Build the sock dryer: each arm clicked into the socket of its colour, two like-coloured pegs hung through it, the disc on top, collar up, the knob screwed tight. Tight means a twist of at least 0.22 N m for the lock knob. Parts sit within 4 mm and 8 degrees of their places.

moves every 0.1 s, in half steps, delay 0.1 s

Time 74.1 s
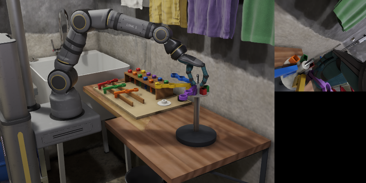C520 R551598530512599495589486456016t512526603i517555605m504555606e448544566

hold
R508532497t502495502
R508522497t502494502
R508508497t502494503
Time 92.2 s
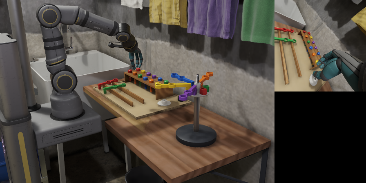C520 R493607624503600505548494588019t512523604i517555605m503555605e413538570

R432532582500454502500
R432534582500454502500
R434536582498454502500
R434536582498454502500
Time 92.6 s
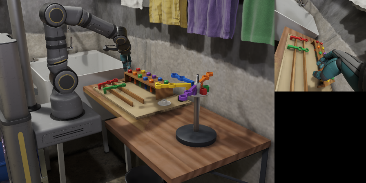C520 R481613639501600504521496598019t512523604i517555605m503555605e417537571

R434536582498454500500
R434538582500454500500
R434538582500454500500
R432538582498454502500
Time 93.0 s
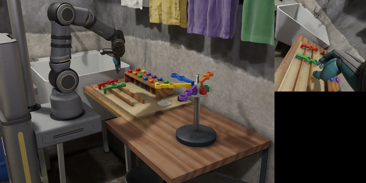C520 R469620654500600503493497600019t512523604i517555605m503555605e424538576

R432538582498454500500
R432540582498454500500
R434540582500454500500
R434540582500454500500
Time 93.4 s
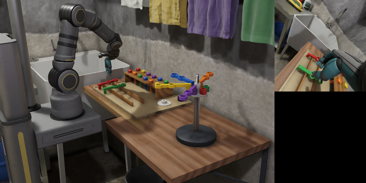C520 R457627668500600501465499594019t512523604i517555605m503555605e433540585

R435540580500454500500
R437544576500456500500
R452554558500466500500
R471560536500480500500
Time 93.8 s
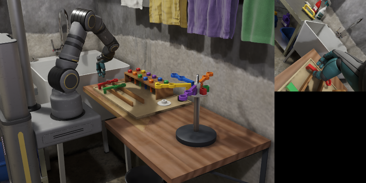C520 R445635682500600500440500580019t512523604i517555605m503555605e441547598

R488546515
hold
hold
hold
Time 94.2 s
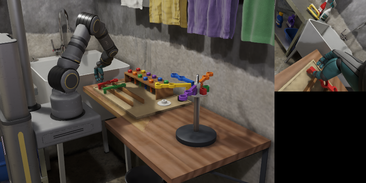C520 R442642686500600500436500577019t512523604i517555605m503555605e445552605

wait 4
R503498496
hold
R500498498500498500500
hold
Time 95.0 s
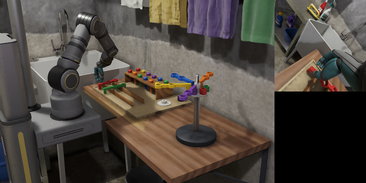C520 R443642685500600500436500577019t512523604i517555605m503555605e445552604

hold
R502510498
R502520498
R502528500
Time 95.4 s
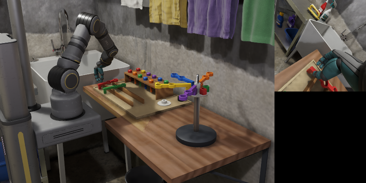C520 R443642685500600500435500576019t512523604i517555605m503555605e445552605

R502528500
R502520500
hold
hold
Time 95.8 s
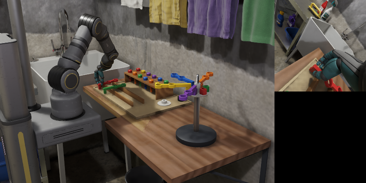C520 R443647686500600500435500576019t512523604i517555605m503555605e447554606

hold
Rt500502500i500497500m500498500
Rt500504500i500495500m500496500
Rt500504500
Rt500504500i500495500m500496500
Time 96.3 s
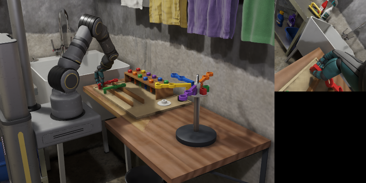C520 R443648686500600500435500576015t513525604i517552605m503553605e447554606

Rt500504500i500495500m500496500
Rt500499500i500499500m500496500
Rt500502499i500498499m501500500
Rt501509497i500495498m500499499
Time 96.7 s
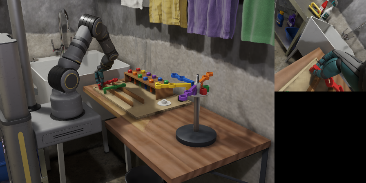C520 R443648686500600500435500576010t512527605i518549606m503549605e447554606

Rt502514496i500492497m500498499
Rt502515495i499491496m500497498
R500494498t501513496i499491497m500496498
R500472498
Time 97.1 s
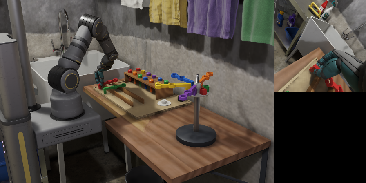C520 R443648686500600500435500576008t513529604i518548605m503550605e447554606

R505448495500502500500
R519430480502510500500
R534426458500520500500
R553434435500530500500
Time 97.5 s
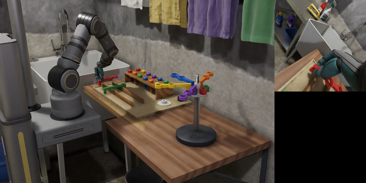C520 R444640685500600500437500577008t512529604i517548605m503549605e445551603

R568446418500538500500
R575454409500542500500
R575460409500542500500
R568464418500536500500
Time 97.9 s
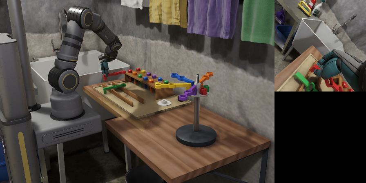C520 R454630672500600501455499589008t512529604i517548605m503549605e438543590

R555472435498530500500
R536482460498520500500
R517492482
hold
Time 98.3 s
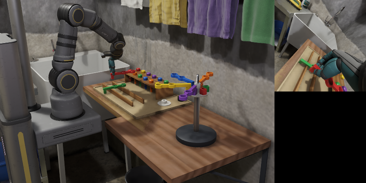C520 R464625660500600500473500596008t512529604i517548605m503549605e432539582

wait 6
R500500500
hold
hold
B500497500
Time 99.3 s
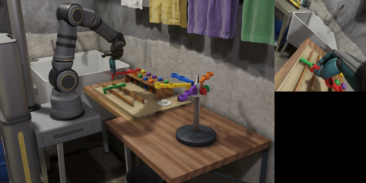C520 R465625659500600500474500597008t512529604i517548605m503549605e431539582

B500487500
B499474499
B499460499
B499450499
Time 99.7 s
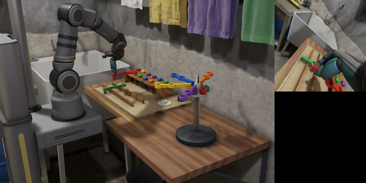C520 R467625655501600500474500597008t512529604i517548605m503549605e434539577

B498443499
B498439498
B498439498
B499442498
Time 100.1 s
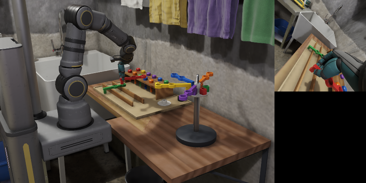C520 R479625633500600500474500597008t512529604i517548605m503549605e445539556

B499448499
B499457499
B499469499
B499483500
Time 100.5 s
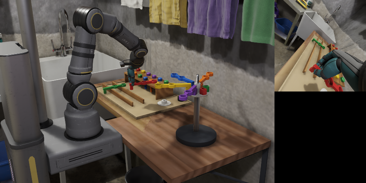C520 R490625613500600500475500597008t512529604i517548605m503549605e456539536

hold
hold
hold
hold
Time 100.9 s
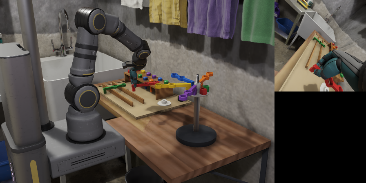C520 R492625609500600500475500597008t512529604i517548605m503549605e458539532

hold
R500472498
R502444498
R512416487500506500500
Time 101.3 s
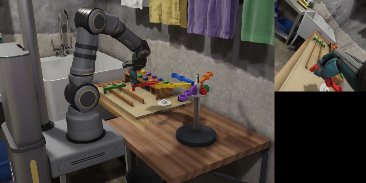C520 R492624609500600500475500597008t512529604i517548605m503549605e458539532

R524404471500514500500
R543408447500524500500
R558422429500532500500
R570436417500540502500
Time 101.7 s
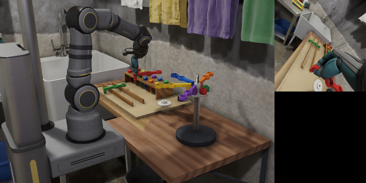C520 R496608605501600500482500598008t512529604i517548605m503549605e451538527

R575442411500542502500
R575442409500542500500
R575442409498542500500
R575444411500542500500
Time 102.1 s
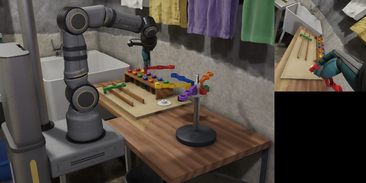C520 R508597590500600500506500600008t512529604i517548605m503549605e444537523

R575446411500542500500
R577448409500542500500
R577450407498544500500
R577454407498544500500
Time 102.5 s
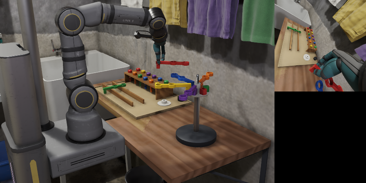C520 R521587574500600501532499595008t512529604i517548605m503549605e443537521

R577460407500544500500
R577468407500544500500
R577478407500544500500
R579492406498544500500
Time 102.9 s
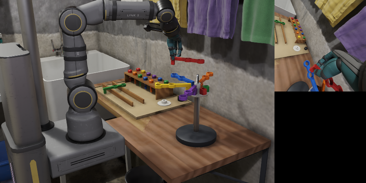C520 R535580558500600500556500583008t512529604i517548605m503549605e446537522

R579506408498544500500
R577520407500544500500
R575532411500542498500
R560548427500534498500
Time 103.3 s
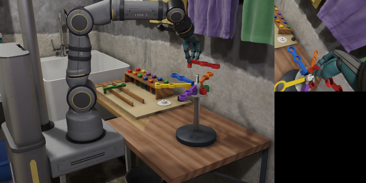C520 R548580541499600500576500565008t512529604i517548605m503549605e453538522

R541562449498524500500
R522568473498514500500
R510562489
R502542498
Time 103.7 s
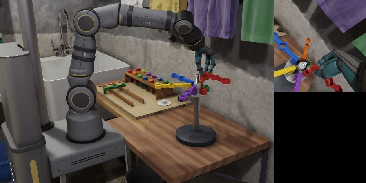C520 R557590531499600500586500551008t512529604i517548605m503549605e458538522

hold
hold
hold
hold
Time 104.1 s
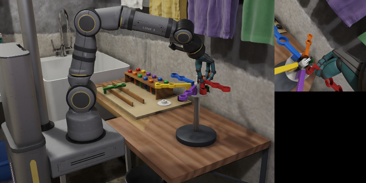C520 R557595531500600500587500550008t512529604i517548605m503549605e459538522

hold
R504506501503502494500
R504514501505504491500
R504520501505504491500
R502522500
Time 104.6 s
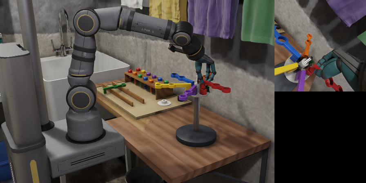C520 R558597531503600502587496549008t512529604i517548605m503549605e458538522

R500518500
hold
hold
hold
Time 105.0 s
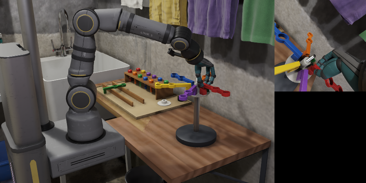C520 R558599531505600502587495548008t512529604i517548605m503549605e458538521

R502506500t501509497i500493497m500497499
R502512500t500503499i500497499m500499499
R502512500t500499500i500501500m500501500
Rt500499500i500502500
Rt500499500i500502500m500502500
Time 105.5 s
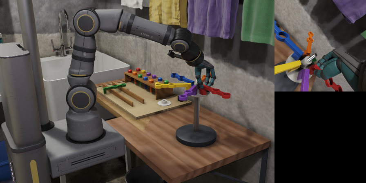C520 R558601531505600502587495548011t512527604i518549606m503550605e458538521

R502496500t500498500i500502500m500503500
R502482500t500497500i500503500m500504500
R502468500m500502500
R505470505503500496500i500504500m500501500
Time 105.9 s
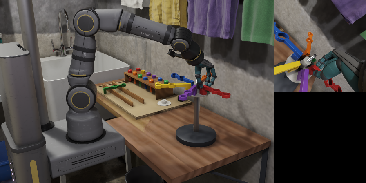C520 R558600531505600502587495548016t512525604i518552605m503554605e458538521

R509480509505500493500m500501500
R512492514507500491500
R512500514505500491500
R509510509503500492500
